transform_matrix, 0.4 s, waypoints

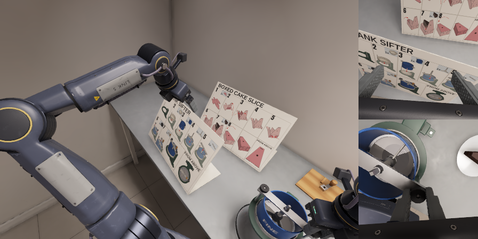R 340 -170 226, 0 1 -100, 34 -94 -1, 23. L 460 329 358, 49 -9 -87, -17 -98 0, 110. Base. Head 35 42. Camera 40 49 722, 61 43 -67, 57 -82 0
right matrix: 0.941 0.338 0.004 0.340 0.338 -0.941 0.007 -0.170 0.006 -0.005 -1.000 0.226; gripper: 0.023
left matrix: 0.853 -0.174 0.493 0.460 -0.151 -0.985 -0.086 0.329 0.500 -0.001 -0.866 0.358; gripper: 0.110
base: 0.000 0.000 0.000
head: 0.612 0.732

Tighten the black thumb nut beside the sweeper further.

right matrix: 0.992 -0.126 0.005 0.342 -0.126 -0.992 0.004 -0.171 0.004 -0.004 -1.000 0.227; gripper: 0.000
left matrix: 0.852 -0.174 0.493 0.460 -0.152 -0.985 -0.085 0.329 0.500 -0.002 -0.866 0.358
